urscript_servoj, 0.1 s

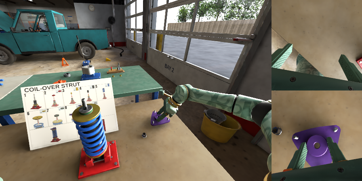R joints 68 75 -62 87 -96 65 -61, 572 -439 49, 36 36 -86, 71 -71 0, 47. L joints 118 53 -103 113 127 -101 111, 502 238 138, 0 0 -100, 35 -94 0, 110. Torso joints 179. Base. Head -33 30. Camera 219 -49 516, 73 -47 -50, -54 -84 0
servoj([1.1839, 1.3128, -1.0762, 1.5232, -1.6775, 1.1428, -1.0564]) # right
rq_move(147) # right
servoj([2.0676, 0.9166, -1.7956, 1.9765, 2.2100, -1.7637, 1.9438]) # left
rq_move(0) # left
set_torso([0.179])
set_base([0.000, 0.000, 0.0000])
set_head([-0.5675, 0.5176])

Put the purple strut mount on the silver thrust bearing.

servoj([1.2782, 1.3334, -1.0486, 1.6096, -1.7480, 1.2670, -0.9814]) # right
rq_move(170) # right
servoj([2.0665, 0.9172, -1.7956, 1.9765, 2.2088, -1.7629, 1.9430]) # left
set_base([0.000, 0.000, -0.0001])
